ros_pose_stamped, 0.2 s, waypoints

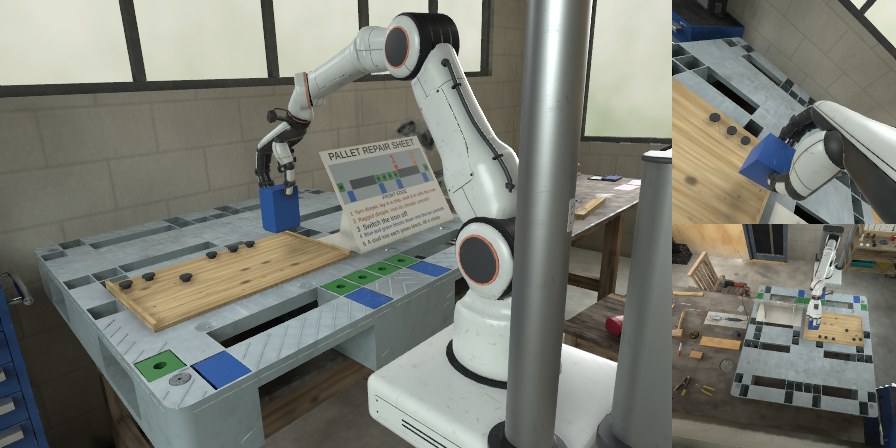R 783 -83 1153, 1 0 -100, 100 8 1, 54, tips 21 26 177, 33 102 178, 9 102 178, -14 60 80, -31 59 72. Base. Camera -249 589 1396, 73 -62 -28, -66 -75 -6
pose: {position: {x: 0.7827, y: -0.0829, z: 1.1527}, orientation: {x: 0.680, y: 0.733, z: 0.005, w: 0.003}}
gripper: {position: 0.0543}
thumb: {thumb_x: 0.0211, thumb_y: 0.0261, thumb_z: 0.1767}
index: {index_x: 0.0335, index_y: 0.1017, index_z: 0.1782}
middle: {middle_x: 0.0086, middle_y: 0.1017, middle_z: 0.1781}
ring: {ring_x: -0.0144, ring_y: 0.0604, ring_z: 0.0796}
little: {little_x: -0.0313, little_y: 0.0592, little_z: 0.0721}
base: {forward: 0.0000, left: 0.0000, turn_left: 0.000}

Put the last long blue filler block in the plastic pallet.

pose: {position: {x: 0.6345, y: -0.0550, z: 1.1508}, orientation: {x: 0.780, y: 0.626, z: 0.000, w: 0.003}}
gripper: {position: 0.0400}
thumb: {thumb_x: 0.0220, thumb_y: 0.0448, thumb_z: 0.1738}
index: {index_x: 0.0325, index_y: 0.0907, index_z: 0.1761}
middle: {middle_x: 0.0087, middle_y: 0.0917, middle_z: 0.1751}
ring: {ring_x: -0.0148, ring_y: 0.0607, ring_z: 0.0796}
little: {little_x: -0.0305, little_y: 0.0586, little_z: 0.0728}
base: {forward: 0.0000, left: 0.0008, turn_left: 0.000}
